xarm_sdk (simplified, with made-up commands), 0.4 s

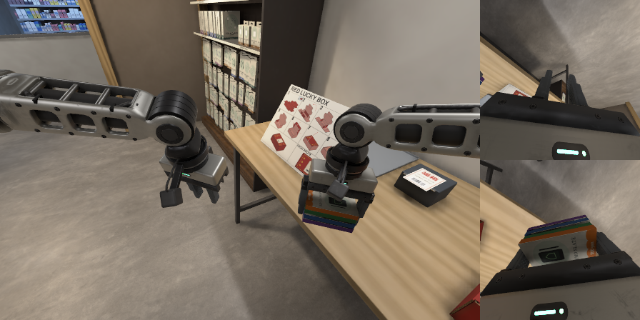R 461 -85 183, -4 0 -100, 3 100 0, 99. L 413 176 218, 25 -3 -97, 13 99 0, 30. Base. Camera 125 23 544, 78 21 -59, 26 -97 0
right.set_servo_cartesian([460.7, -85.3, 182.7, -179.9, -2.3, 178.3])
right.set_gripper_position(768)
left.set_servo_cartesian([413.4, 175.9, 218.3, 179.9, 14.9, 172.3])
left.set_gripper_position(235)
base.move(0.0, 0.0, 0.0)

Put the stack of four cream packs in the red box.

right.set_servo_cartesian([460.2, -85.3, 183.4, -179.9, -2.2, 178.3])
right.set_gripper_position(737)
left.set_servo_cartesian([412.8, 175.9, 218.6, 179.8, 14.9, 172.3])
base.move(-16.8, 0.0, -1.0)
